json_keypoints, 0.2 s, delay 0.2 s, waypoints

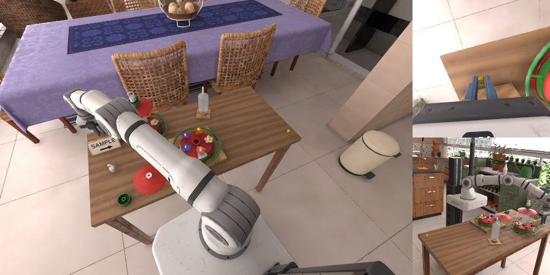R 758 275 41, 0 1 -100, -27 -96 -1, 14. Base. Head -31 52. Camera -11 112 740, 53 -32 -79, -51 -86 0
{"arm": {"points": [757.9, 274.0, 161.1, 762.9, 291.4, 41.3, 753.7, 258.9, 41.0]}, "base": [0.0, 0.0, 0.000], "head": [-0.540, 0.906]}

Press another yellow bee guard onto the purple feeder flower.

{"arm": {"points": [711.8, 248.2, 233.1, 714.5, 259.4, 113.2, 709.1, 240.1, 113.0]}, "base": [0.6, 0.0, 0.000], "head": [-0.538, 0.907]}
